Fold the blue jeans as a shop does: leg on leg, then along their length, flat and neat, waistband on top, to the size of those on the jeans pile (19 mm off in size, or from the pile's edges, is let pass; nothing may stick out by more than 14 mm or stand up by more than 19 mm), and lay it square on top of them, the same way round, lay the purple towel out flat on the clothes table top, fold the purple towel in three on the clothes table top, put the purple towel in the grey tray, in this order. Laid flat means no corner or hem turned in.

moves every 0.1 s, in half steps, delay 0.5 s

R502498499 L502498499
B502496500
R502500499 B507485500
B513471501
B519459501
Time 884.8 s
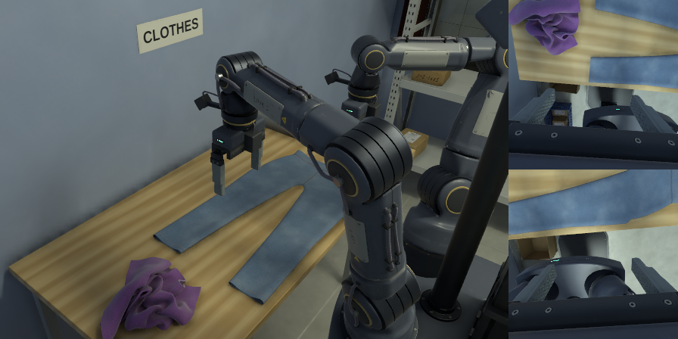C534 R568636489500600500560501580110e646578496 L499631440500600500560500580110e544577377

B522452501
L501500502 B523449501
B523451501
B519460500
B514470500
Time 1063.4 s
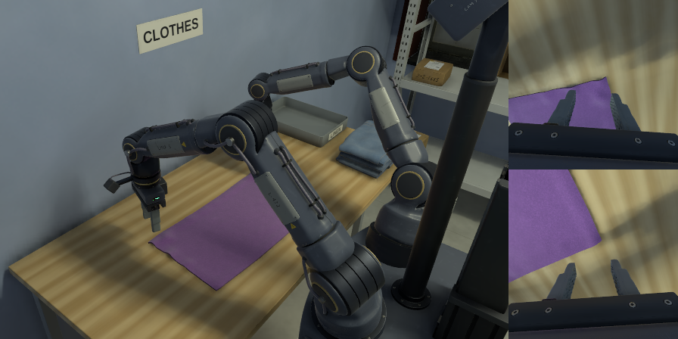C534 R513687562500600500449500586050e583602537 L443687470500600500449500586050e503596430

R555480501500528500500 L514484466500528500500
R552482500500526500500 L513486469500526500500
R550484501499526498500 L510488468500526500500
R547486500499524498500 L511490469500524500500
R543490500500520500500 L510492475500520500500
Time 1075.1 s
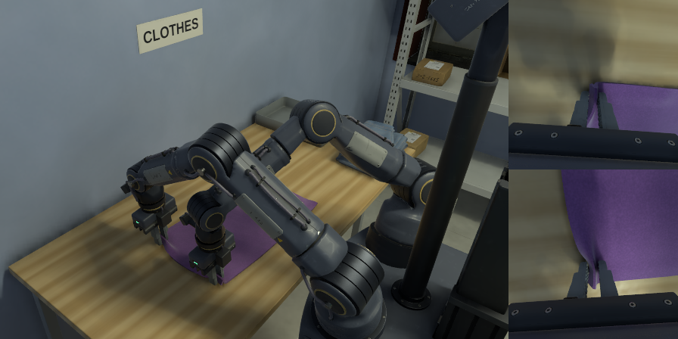C534 R486709444507599509562489578015e541612474 L446709478507599509562488578013e490607428

L502504499500500500500
hold
hold
R503500501500500500508 L502500499
R503494501 L502494499500500500500
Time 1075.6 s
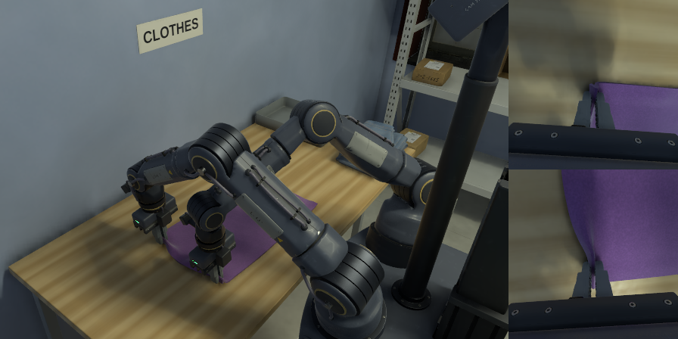C534 R486709444508599509562488578006e541612474 L446709478507599509562488578006e491608428

R503486501503500501500 L503486501
R505478502 L505478502502500499500
R507470505502500499500 L506470504
R508466507 L508466507501500497500
R509464509504500498500 L510464511503500496500
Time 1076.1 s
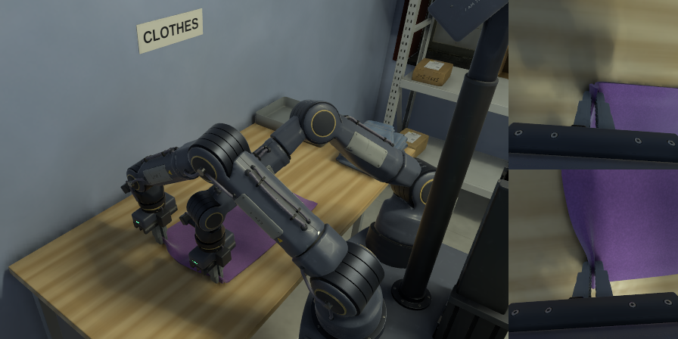C534 R486708444508599509562488578006e541612474 L446709478507599509562488578006e490608428

R513462511504500498500 L514464513
R516464514503500496500 L514464515504500498500
R519464519 L519466519
R521468523 L520468521
R524468524499500503500 L524466524497500504500
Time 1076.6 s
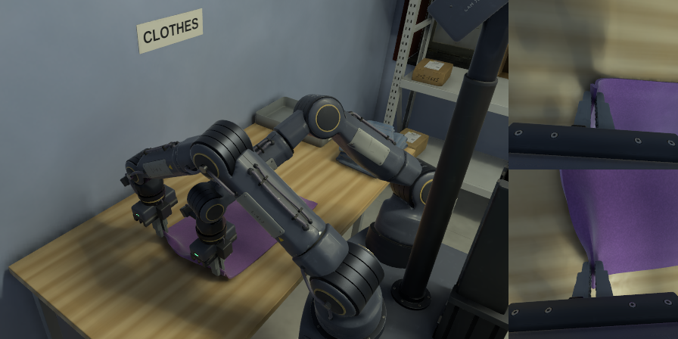C534 R487702446508599511562486578006e543609474 L447702479509599511562486577006e492605426

R527470527494500505500 L524468526492500506500
R529470530488500508500 L528472528488500508500
R530476532485500510500 L530478532488500511500
R532480531488500511500 L530482532486500512500
R533482533488502511500 L531482534486500512500
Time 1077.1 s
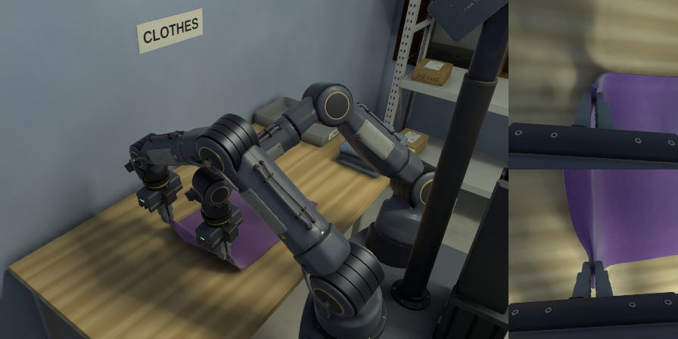C534 R491693450510599512561484577006e547603477 L451693484510599512561484577006e495602426

R533486533486500512500 L530486532488500511500
R534490534486500512500 L533490533488502511500
R534494534487500509500 L534494534486500512500
R534496534487500509500 L532498535486500512500
R532500535488500511500 L532502535488500511500
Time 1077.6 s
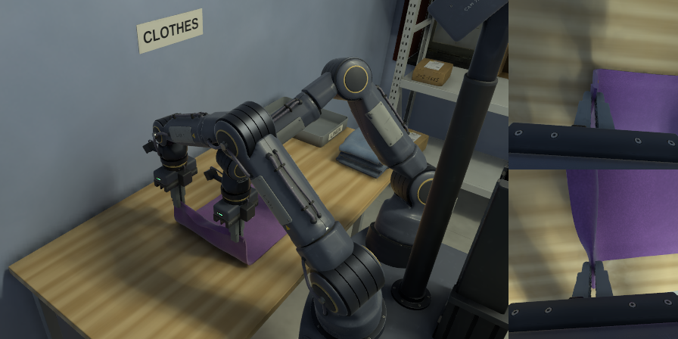C534 R499686458501600502562498578006e558592488 L458687492501600501562498578006e502599433

R534506534486500512500 L531504534488500511500
R534510534486500512500 L533508533486500512500
R531512534486500512500 L530514532486500512500
R529516530487500509500 L529516530488500511500
R528520528487500509500 L525518527488500511500
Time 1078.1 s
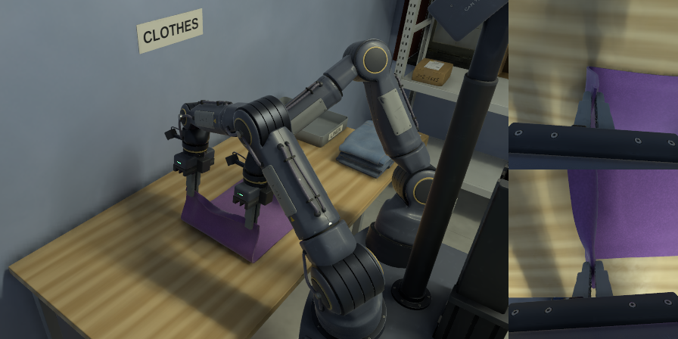C534 R507685468491599489562514577006e571586501 L466686501491599489562514577006e510600444

R526522525486500512500 L524522526486500512500
R523522522488500511500 L522524520487500509500
R519524519488500508500 L521524519488500508500
R517526516488500508500 L514524515489500510500
R515528512489500510500 L514526513489502510500
